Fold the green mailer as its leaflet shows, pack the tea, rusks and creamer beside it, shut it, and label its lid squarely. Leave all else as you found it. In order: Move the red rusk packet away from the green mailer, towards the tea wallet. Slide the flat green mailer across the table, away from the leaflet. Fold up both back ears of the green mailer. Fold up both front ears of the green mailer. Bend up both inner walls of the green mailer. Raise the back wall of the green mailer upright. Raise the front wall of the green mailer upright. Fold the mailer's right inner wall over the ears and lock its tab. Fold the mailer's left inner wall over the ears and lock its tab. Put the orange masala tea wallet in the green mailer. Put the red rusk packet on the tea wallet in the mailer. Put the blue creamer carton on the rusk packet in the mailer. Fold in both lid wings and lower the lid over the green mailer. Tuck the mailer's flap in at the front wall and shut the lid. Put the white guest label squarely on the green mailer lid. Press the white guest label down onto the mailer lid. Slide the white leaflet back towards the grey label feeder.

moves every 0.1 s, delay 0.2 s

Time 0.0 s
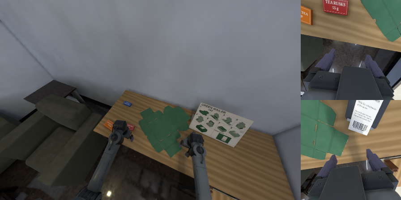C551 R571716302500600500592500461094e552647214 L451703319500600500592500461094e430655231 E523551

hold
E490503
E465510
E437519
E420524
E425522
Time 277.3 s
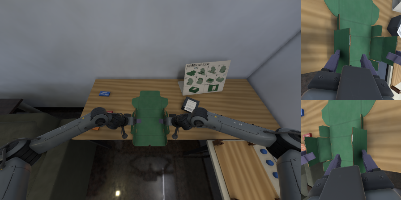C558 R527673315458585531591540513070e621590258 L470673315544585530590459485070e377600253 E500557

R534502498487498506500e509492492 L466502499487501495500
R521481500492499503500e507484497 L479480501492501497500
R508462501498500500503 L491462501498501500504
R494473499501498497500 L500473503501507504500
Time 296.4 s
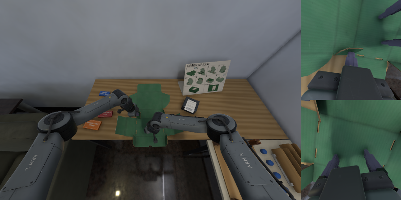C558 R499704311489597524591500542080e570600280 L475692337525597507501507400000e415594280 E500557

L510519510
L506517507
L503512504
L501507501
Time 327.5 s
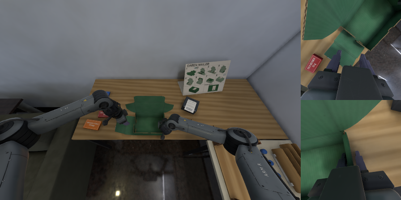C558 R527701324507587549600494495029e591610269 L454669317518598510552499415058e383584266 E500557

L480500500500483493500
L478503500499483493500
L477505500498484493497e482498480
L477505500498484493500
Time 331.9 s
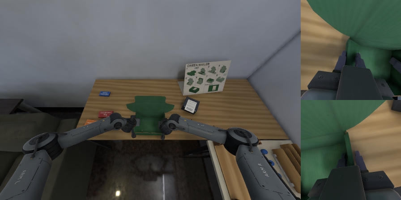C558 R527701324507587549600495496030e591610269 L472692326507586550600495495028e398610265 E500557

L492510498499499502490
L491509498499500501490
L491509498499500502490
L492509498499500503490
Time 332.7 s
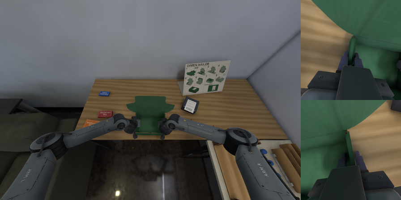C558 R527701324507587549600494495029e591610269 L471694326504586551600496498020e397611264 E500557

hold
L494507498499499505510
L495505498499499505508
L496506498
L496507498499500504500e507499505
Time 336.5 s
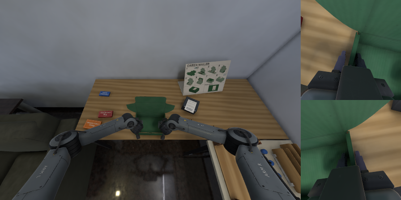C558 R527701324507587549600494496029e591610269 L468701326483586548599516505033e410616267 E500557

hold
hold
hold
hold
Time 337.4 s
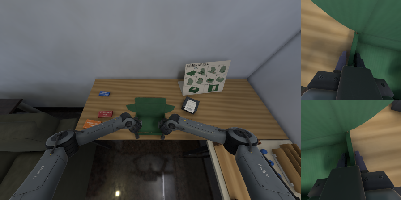C558 R527701324507587549600494495029e591610269 L469700326494588548600507501029e405613267 E500557

hold
L500499500501500499500
hold
hold
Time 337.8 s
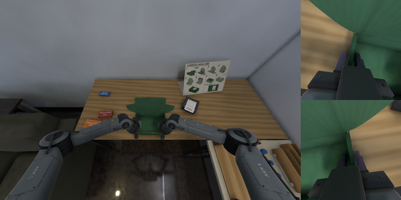C558 R527701324507587549600494495029e591610269 L470699326496587549600505500029e403612267 E500557

hold
R501485499500499503506 L500479499498502498508
R502467499499499505509e518485500 L499458498496503496510e486485501
R503456500497500504500e513482503 L497454496493502497500e489482505
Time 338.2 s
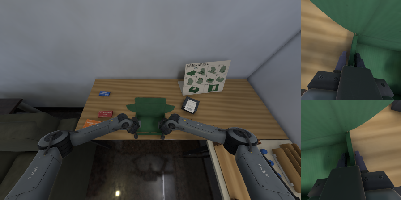C558 R527699324505587548600496496029e593609269 L470695326498587549600503499029e401610267 E500557

R503455497494500501511e506484506 L492459490490500499516e495483507
R508459488491500500500e505484506 L484470478487500500500e492483505
R513465479488500500500e508477507 L476480470484501501512e485475504
R518471472486500500500e514466507 L470488467485505501500e477468500
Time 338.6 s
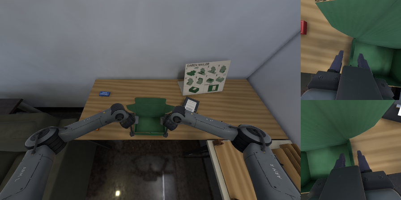C558 R529680321502591541600499497040e598602270 L466678320502593536600500496047e397603269 E500557

R523474468486500501500e520459503 L467493469488509501512e471464494
R525478465489500502500e527459496 L463498471491513500500e468466486
R527481463493499502503e531461488 L461500473493516500512e464477477
R528484462496499503500e535465480 L460501474494518500500e464488470
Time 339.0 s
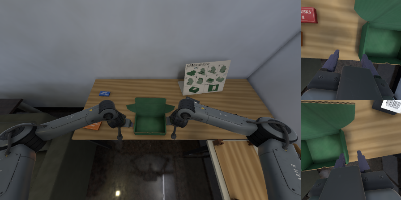C558 R539668308500597524600501497040e607586271 L452674307504598519599499483071e384588266 E500557

R529485463498499504504e539476471 L461501475495518499511e467491467
R529486464499499505500e540488463 L461502475496518499500e471490466
R528486464499499505500 L460503476496518500500
R528486464499499504500 L460505476497518501500
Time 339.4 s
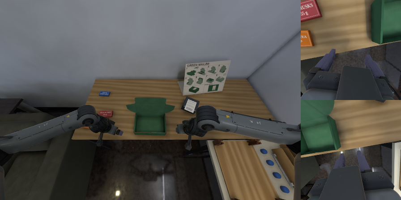C558 R551661292493598521600507499044e624575258 L434675296509599510590496457094e369583251 E500557

R526487467500500504500 L461507476497518502500
R515492479 L460509476497518503500
R505498493 L460511477498519503500
L458512479499519503500
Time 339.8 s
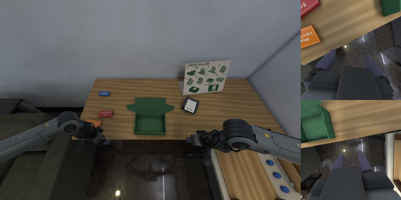C558 R561655278488597521599512499044e636572239 L416678285508600503575496434094e361580238 E500557

L459513478500518504500
L460515477500518505500
L463514479500517505500
L477509487500510503500
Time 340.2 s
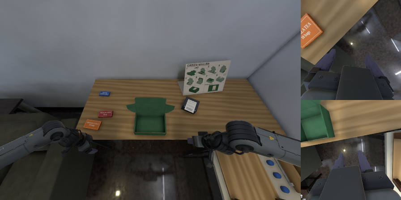C558 R561655278488597521599512499044e636572239 L398683275503600500553499415094e356578225 E500557

L493503497500503501500
hold
L501500501
hold
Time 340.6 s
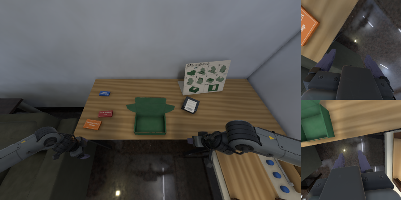C558 R561655278488597521599512499044e636572239 L392686272500600500545500411094e355577222 E500557

hold
B499502497
B497510489
B494520478
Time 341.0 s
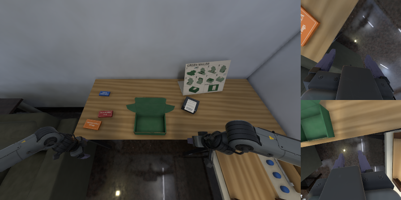C558 R561655279488597521599512499044e636572239 L392686272500600500545500411094e355577222 E500557

B491531466
B489541456
B487548448
B485554441
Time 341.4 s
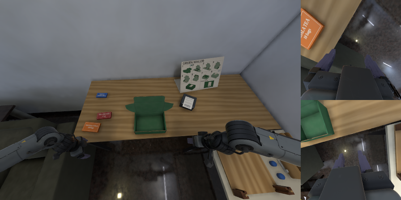C558 R561655278488597521599512499044e636572239 L392686272500600500545500411094e355577222 E500557

B485559435
B485562432
B484563432
B484562433
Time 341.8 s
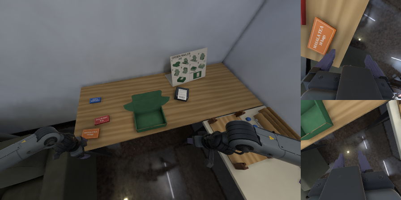C558 R561655278488597521599512499044e636572239 L392686272500600500545500411094e355577222 E500557

B485558436
B486554441
B488547448
B490539457
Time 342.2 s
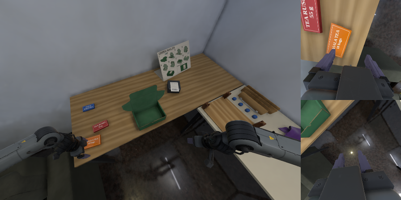C558 R561655278488597521599512499044e637572239 L392686272500600500545500411094e355577222 E500557

B492530467
B494520478
B497509490
hold
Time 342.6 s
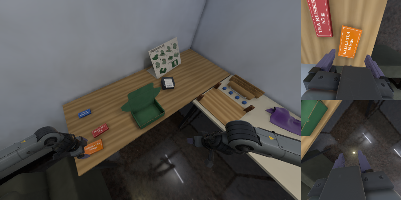C558 R561655278488597521599512499044e637572239 L392686272500600500545500411094e355577222 E500557

hold
hold
hold
hold
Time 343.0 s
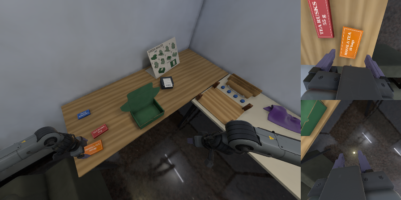C558 R561655278488597521599512499044e636572239 L392686272500600500545500411094e355577222 E500557

hold
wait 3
Re500503500 Le499503498
R500499500 L500499500
Re500505499 Le499506497
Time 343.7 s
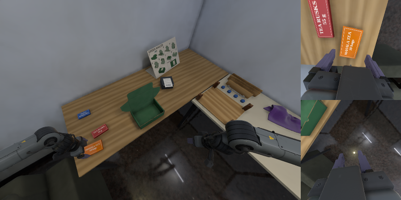C558 R561655278488597521599512499044e636573239 L392686272500600500545500411094e355578221 E500557

Re500507500 Le499508496
Re500508500 Le499509496
Re500507499 Le499509496
Re500507500 Le499509496
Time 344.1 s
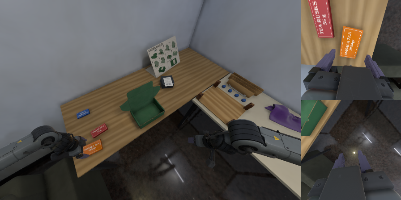C558 R561650278488597521599512499044e637571239 L392681272500600500545500411094e354576220 E500557

Re500507500 Le499510496
Re500507500 Le499510496
Re500508500 Le499509497
R500500500e500507500 Le499509497
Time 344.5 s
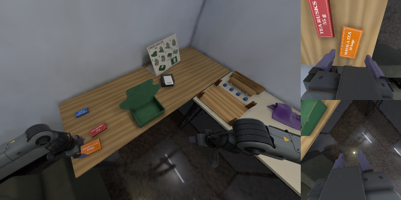C558 R561645278488597521599512499044e637569239 L392675272500600500545500411094e354575218 E500557

Re500506500 Le499508498
Re500505500 L500501500e500507498
Re500506500 Le500506499
R500501501e500512500 Le500505499
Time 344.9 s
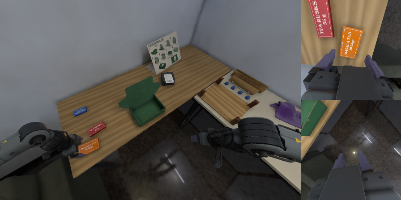C558 R561640278488597521599512499044e637566239 L392670272500600500545500411094e353573217 E500557

Re499516501
hold
hold
R500500500
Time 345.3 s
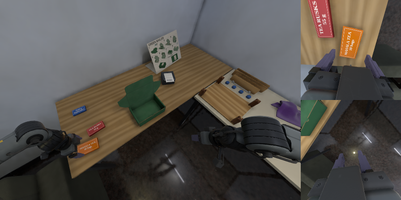C558 R561638279488597521599512499044e637569239 L392668272500600500545500411094e353572216 E500557

hold
hold
L503515503500501500500
L505529507
L505532507500501500500
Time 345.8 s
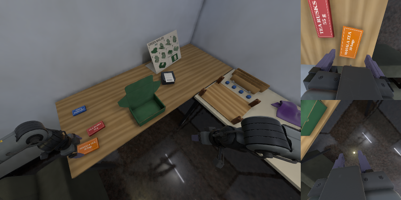C558 R561638278488597521599512499044e637569239 L392669272500600500545500411094e354573218 E500557

L504528504
L502525502
L500521501
L500512500
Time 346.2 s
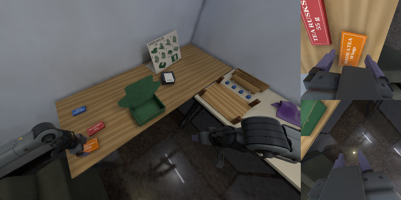C558 R561638278488597521599512499044e637569239 L394682275500600500544500410094e355578224 E500557

hold
hold
L500500500500500500497
L500500501
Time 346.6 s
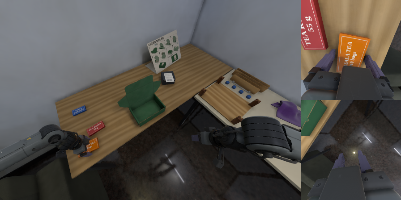C558 R561638278488597521599512499044e637569239 L394687275500600500544500410094e356579225 E500557

hold
hold
L500500500500500500497
hold
L500500500500500500497
